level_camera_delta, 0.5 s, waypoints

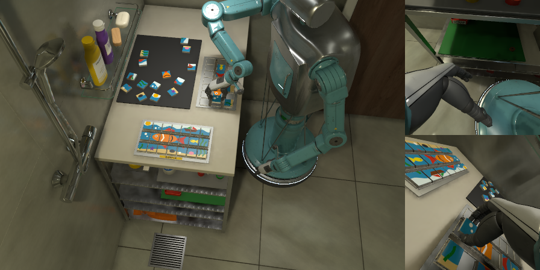R 63 1376 1093, 0 100 0, -99 0 13, 35, tips 15 21 125, 21 72 126, 4 72 126. L 335 1747 939, 24 75 62, 82 -50 29, 96, tips 15 12 123, 21 -106 124, 4 -106 125. Base. Camera 2219, 0 84 54, 100 0 0

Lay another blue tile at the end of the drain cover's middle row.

R499511498500499500485t500511498i500493499m500495499 L500500500 B500500500
